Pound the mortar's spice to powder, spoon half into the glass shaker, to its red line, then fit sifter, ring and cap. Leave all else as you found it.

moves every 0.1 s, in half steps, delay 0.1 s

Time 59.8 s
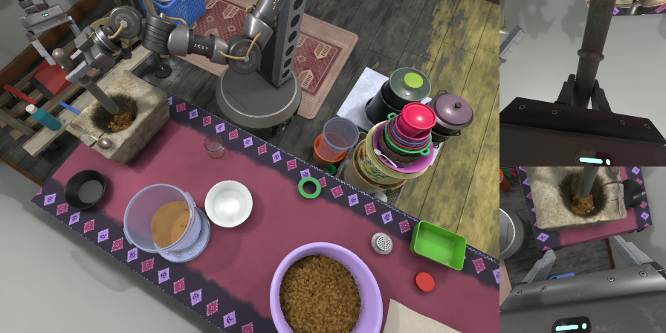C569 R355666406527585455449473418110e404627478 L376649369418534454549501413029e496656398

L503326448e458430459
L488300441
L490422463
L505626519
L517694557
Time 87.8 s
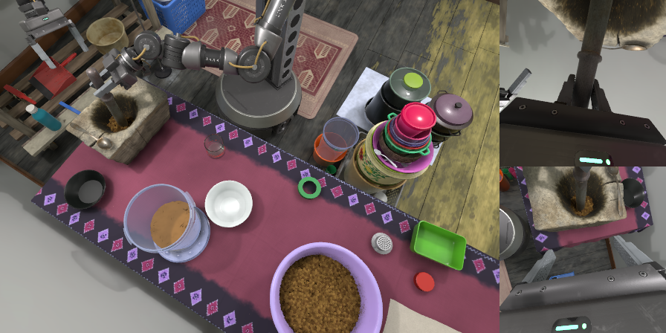C569 R354668404527585455449473418110e404627478 L380662373419536453550499413029e502660397

L499510513
L483680482
L478700473
L476494511
L474312559e427438499
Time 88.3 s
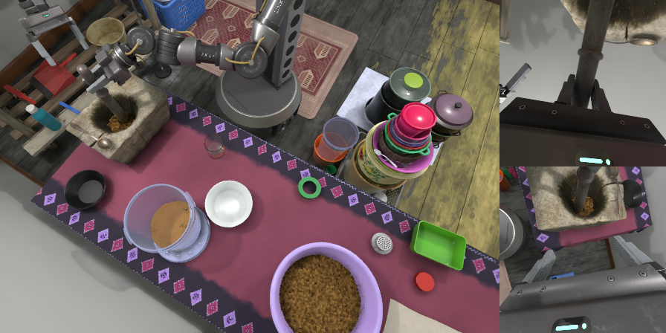C569 R355667405527585455449473418110e404627478 L377666372418534453550500413029e500660398

L471308578e426438503
L490462548
L518654483
L536684434
L527506447e522500482
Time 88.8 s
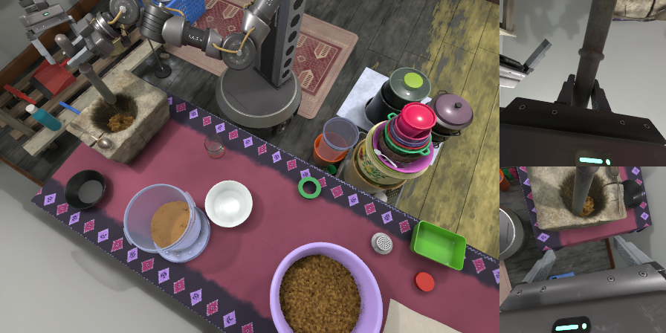C569 R355666407527585454449472418110e404627478 L372651381419534453550499413030e493654398

L503310489e460442474
L493300514502500506493e448440485
L501468510e486490502
L510664483e533544516
L510698460e536548519
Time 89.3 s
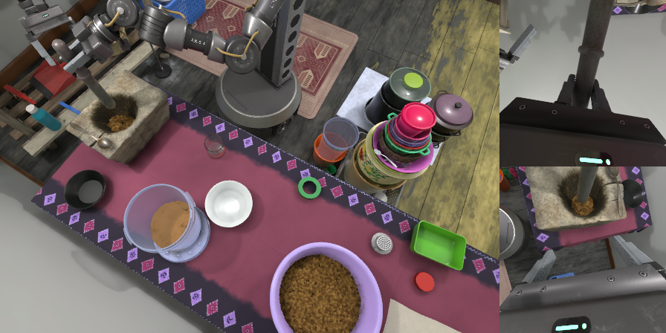C569 R355666407527585454449472418110e404627478 L374642375418534453550500413029e493651395

L483512469e478484502
L448312497e414414490
L436314517e407412500
L466462519e456468514
L531656506500500500500e540558518
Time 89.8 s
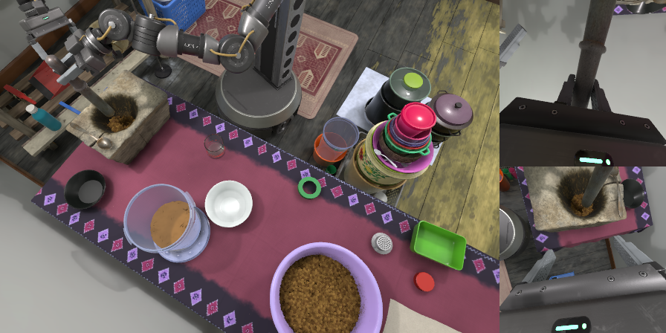C569 R355667405527585455449473418110e404627477 L367642370419534453550500413029e487647396

L575684492e578582506
L563504489e544520480
L522314496e480448470
L499316502e459442480
L505464505
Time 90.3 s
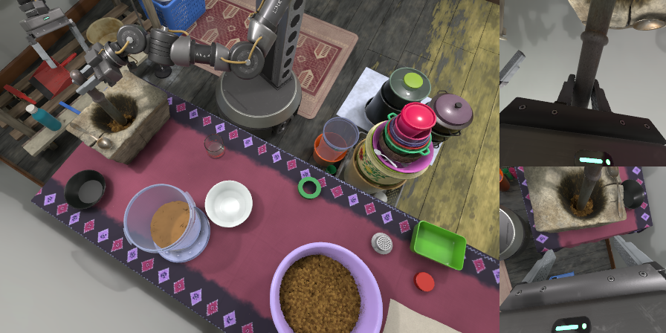C569 R355667404527585455449473418110e404627477 L374650368419535453550500413029e495652394

L525666502
L537696482
L516514460e507492488
L486332448e451418463
L468328444
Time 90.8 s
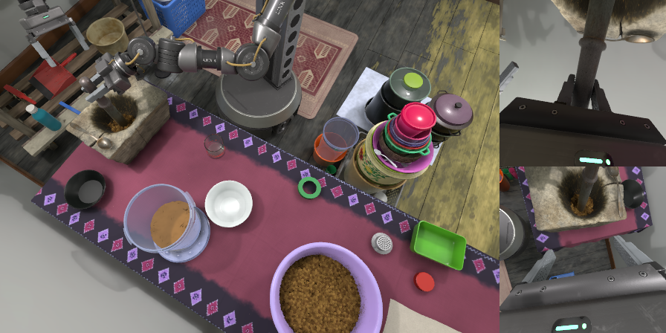C569 R356666405527585455449473418110e404627478 L377663366418534454549502413029e500657395

L482460478
L515652531
L538676558
L537502546e522522504
L523328510e478450471
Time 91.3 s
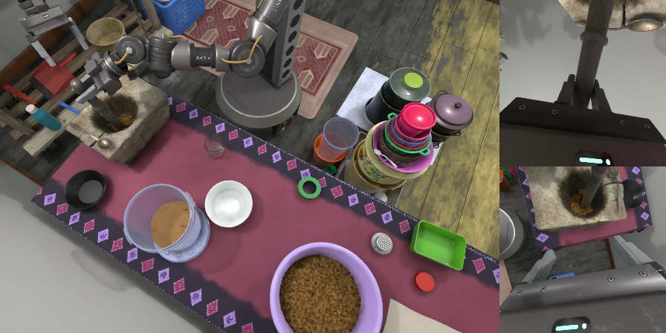C569 R355667405527585455449473418110e404627478 L375663365418534454549502413029e498656395

L509334494e466444474
L512474505e497492497
L517664526e540556525
L529692523e551566528
L540522494e529512492
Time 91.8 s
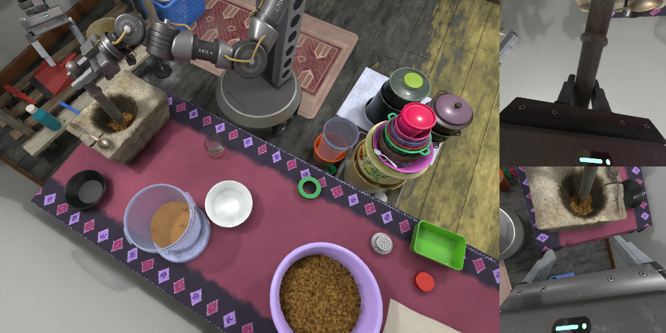C569 R355666406527585455449473418110e404627478 L378653367418535454550501413029e500654393

L543342459e497452457
L540324442
L529428461
L499598511
L468702550
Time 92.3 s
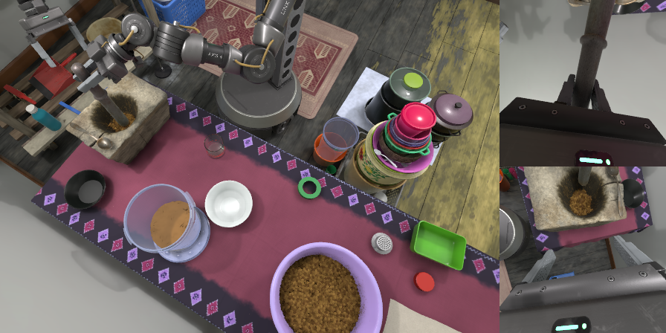C569 R355667405527585455449473418110e404627478 L386643360419535454550500413029e504653388

L471590555
L494370531e457462493
L514308507e455440473
L516374504
L506570521
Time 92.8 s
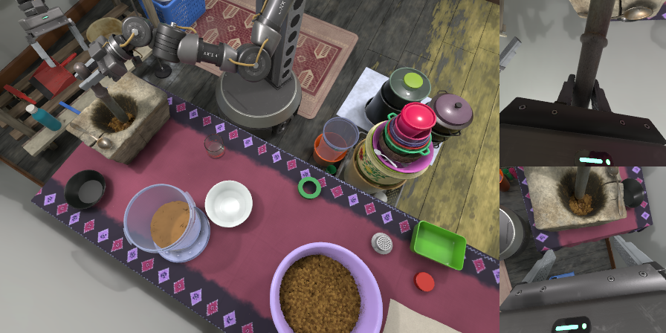C569 R354667405527585455449473418110e404627478 L382644367419535453550500413029e500654392

L484710531
L483630527
L489390511e459464492
L498304501e446438477
L500342500e457452485
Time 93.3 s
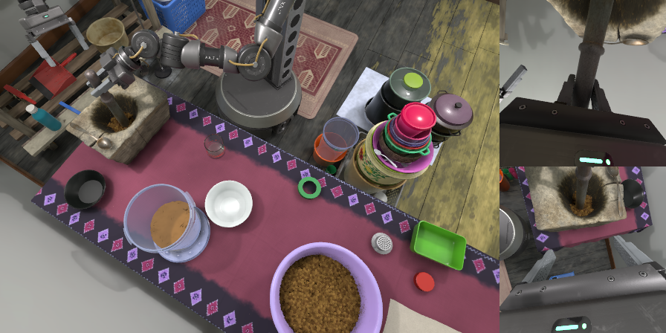C569 R355667405527585455449473418110e404627478 L380660371419536453550499413029e501658395

L508450508
L505480505
hold
L503494503
hold
